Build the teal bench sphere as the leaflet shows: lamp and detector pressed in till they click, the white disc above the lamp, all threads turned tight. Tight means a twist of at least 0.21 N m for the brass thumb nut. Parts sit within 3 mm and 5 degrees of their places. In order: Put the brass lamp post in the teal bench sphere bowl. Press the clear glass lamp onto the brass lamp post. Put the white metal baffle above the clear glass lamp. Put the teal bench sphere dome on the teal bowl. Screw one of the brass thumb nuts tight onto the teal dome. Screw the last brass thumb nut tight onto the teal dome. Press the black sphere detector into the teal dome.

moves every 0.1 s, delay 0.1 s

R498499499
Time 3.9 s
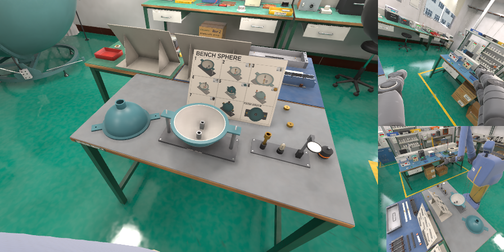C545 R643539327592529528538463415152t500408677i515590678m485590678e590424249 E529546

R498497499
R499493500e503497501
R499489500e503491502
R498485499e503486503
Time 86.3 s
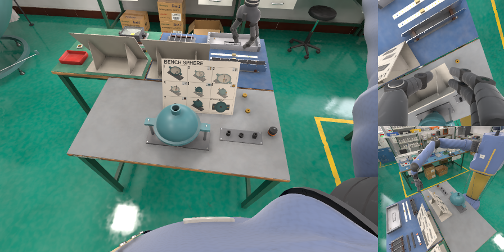C555 R570638478500600499578499438035t500471676i515528678m485528678e602520375 E487555

R523545488501505500500e519538498
R520547486501506500500
R516547483501506500500
R513546481501505500500
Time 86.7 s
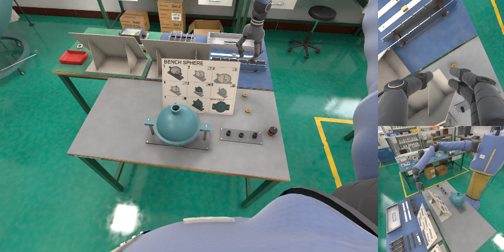C555 R580658474500600500573500431035t500471676i515528678m485528678e612533374 E487555

R511546479501505500500
R509546478501505500500
R507545478500505500500
R505540479500505500500
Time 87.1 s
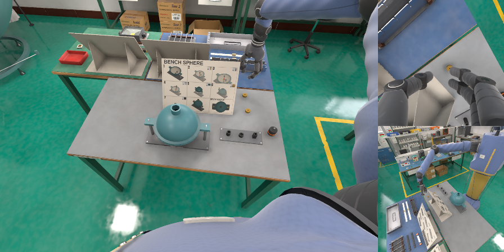C555 R585679466500600500567500426035t500471676i515528678m485528678e619544371 E487555

R503533482501504500500
R501524485501503501500
R500517488500502501500
R500513492
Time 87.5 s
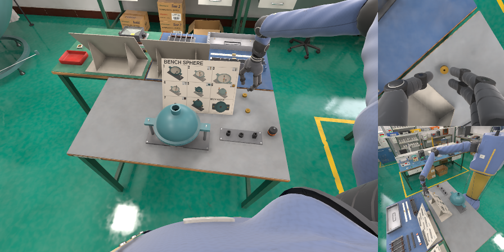C555 R587695458500600500563500422035t500471676i515528678m485528678e624552369 E487555

R500510497
R500506499
R499502499
R499500498
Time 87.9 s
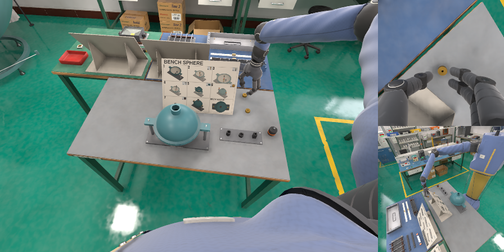C555 R587700457500600500562500422035t500471676i515528678m485528678e623555369 E487555

hold
hold
hold
R500508498500501499500
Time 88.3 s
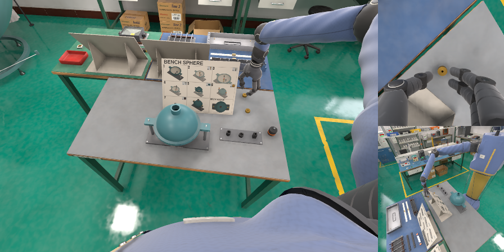C555 R587701457500600500562500422035t500471676i515528678m485528678e623555369 E487555

R500516498e488512505
R499516498
R499510499501500500500
R499508498
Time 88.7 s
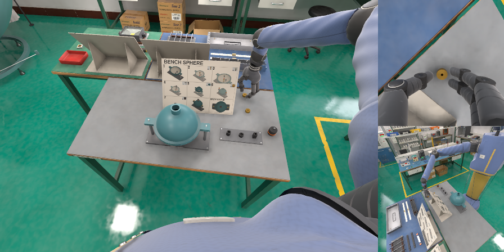C555 R588707456500600500561500421035t500471676i515528678m485528678e621558370 E487555

R500507498t500503500i500496500m500496500
R499504499t500504500i500495500m500495500
R499501499t500504500
R499499499t500504500i500495500m500495500
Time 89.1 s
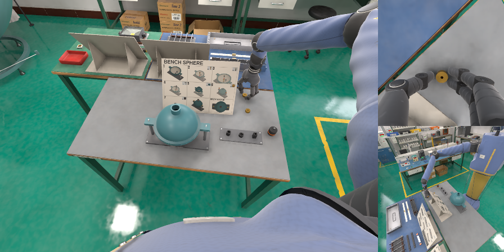C555 R588710456500600500561500421029t500473676i515525678m485525678e620560370 E487555

Rt500504500i500495500m500495500
Rt500504500i500495500m500495500
Rt500504500i500495500m500495500
Rt500499500i500495500m500501500
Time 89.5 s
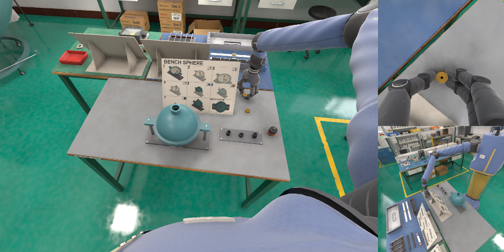C555 R588711456500600500561500421020t500478676i515520678m485521678e620561370 E487555

Rt500501500i500499500m500499500
Rt500503499i500498499m500497499
Rt500507498i500497498m500495498
hold
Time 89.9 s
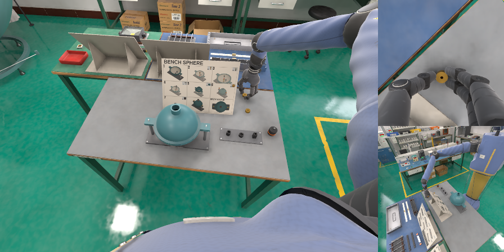C555 R588710456500600500561500421019t500478677i515518678m485520678e620561370 E487555

Rm500495499
hold
hold
hold
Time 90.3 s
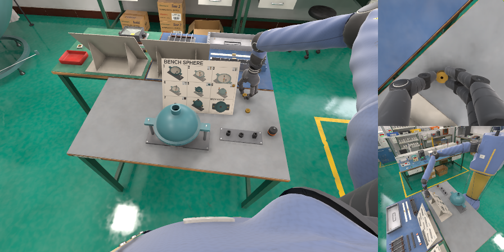C555 R588710456500600500562500421017t500479676i515518678m485520678e620561370 E487555

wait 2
Ri500496499m500495498
Rt500506498
Rm500494498
R499497498
R499495498
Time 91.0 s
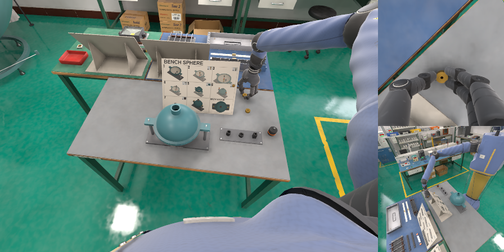C555 R588711456500600500561500421017t500479676i515518678m485519678e620561370 E487555

R500486496t500507498
R501474492500501500500i500496499
R501462484500503500500
R499455476500504500500
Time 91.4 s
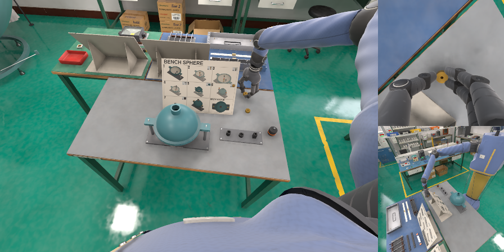C555 R588705455500600501561500421017t500479676i515518678m485520678e624557368 E487555

R497452472499504500500i500495498
R494452471499504500500m500493497e521475485
R490454471499504500500
R487456470499504500500
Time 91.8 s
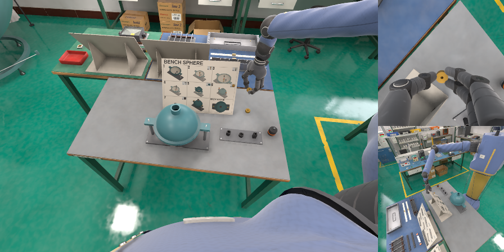C555 R587686445500600502556501417017t500479676i515517678m485519678e637545360 E487555

R484457469498504500500
R481458468498504500500
R477460467498504500500
R474462467499504500500e505485494
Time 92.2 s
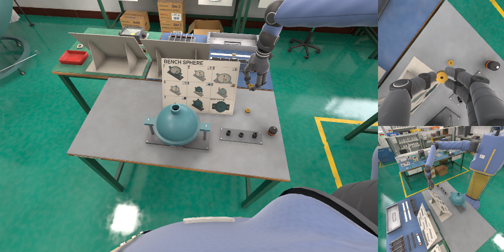C555 R580667432500600502551501414017t500479676i515517678m485519678e645537353 E487555

R471465467499504500500
R469467467498504500500
R466470466498504500500
R463472467499504500500e493487504
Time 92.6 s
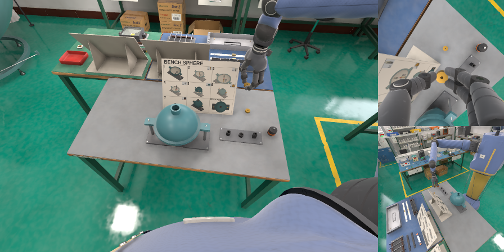C555 R569653418500600501546501411017t500479676i515517678m485519678e648532351 E487555

R462475468499504500500e487476507
R460476469498504500500e483476510
R457478468498504500500e482484512
R457482469498504500500e482491513
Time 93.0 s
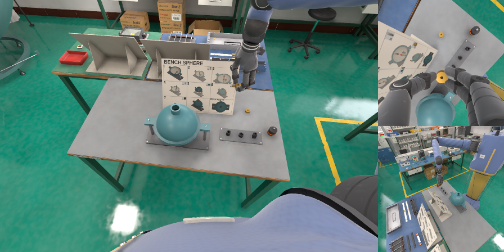C555 R553642405500600502540501408017t500479676i515517678m485519678e643523353 E487555

R455484470499504500500t500508497i500496499m500494499e475482515
R454486471499504500500e469474516
R452487472499504501500e468479516
R452490474499504501500e468489517
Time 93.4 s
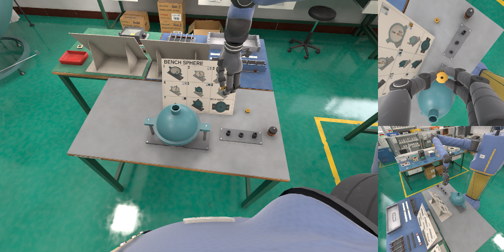C555 R535635392501600501534501406017t500479676i515518678m485520678e631514359 E487555

R451493475499504500500e464495520
R451495476499504500500e462496520
R450498477499504501500e459497519
R449500479499504501500
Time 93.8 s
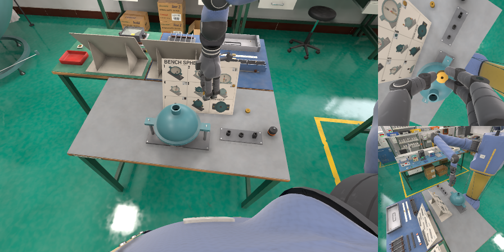C555 R514632382501600501529500404017t500479676i515518678m485520679e615509368 E487555

R449502481500504500500
R449505483500504500500
R449509485500504501500e452507516
R449513488500504501500e451510515
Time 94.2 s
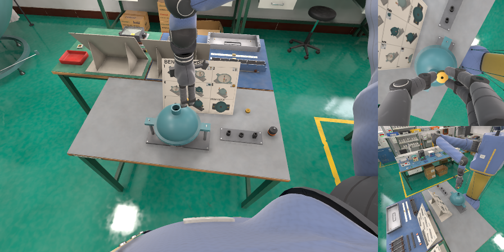C555 R493634374501600500522500403017t500479676i515518678m485520679e593509376 E487555

R449516492500504501500e451514514
R450520496500504501500e452518512
R454525501500504501500
R458528506500504500500
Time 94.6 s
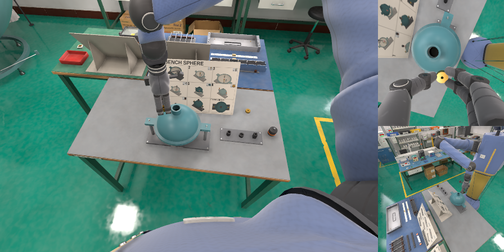C555 R471642370500600500516500401017t500479676i515518678m485520679e570514382 E487555

R463532513500504500500
R469535517501504501500
R477534520501504501500e478526504
R484530521501503501500e485522503
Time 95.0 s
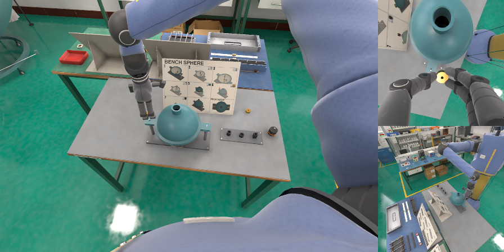C555 R455656375501600499510499401017t500479676i515518678m485520679e554525385 E487555

R491523518501503501500e492518502
R496518513
R499513507
R500509502
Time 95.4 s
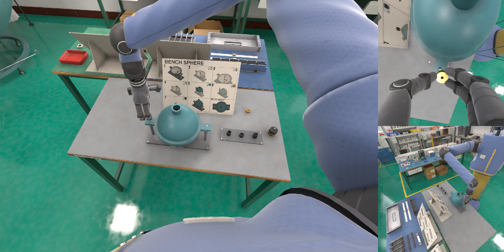C555 R450667383500600499506499400017t500479676i515518678m485520679e548532386 E487555

R500506499
R499504499m500492497
R499501499
hold
